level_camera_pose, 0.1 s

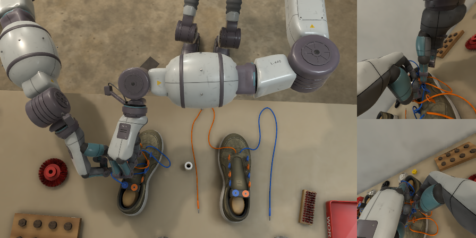R -182 920 122, 84 54 -7, -29 35 -89, 0, tips 21 47 153, 25 67 155, 9 56 79. L -145 915 112, 15 86 -49, 33 42 84, 3, tips 24 -41 134, 26 -75 136, 9 -54 93. Base. Camera 1023, -1 96 27, 100 1 0
R454730281584554493471535411000t500500500i500500500m500500500 L464729278515586451533542584003t500500500i500500500m500500500 B500500500

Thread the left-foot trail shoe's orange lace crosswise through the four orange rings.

R454730281584553494471535411000t502515495i503484494 L464729278514586451533542584003t500501500i500499500
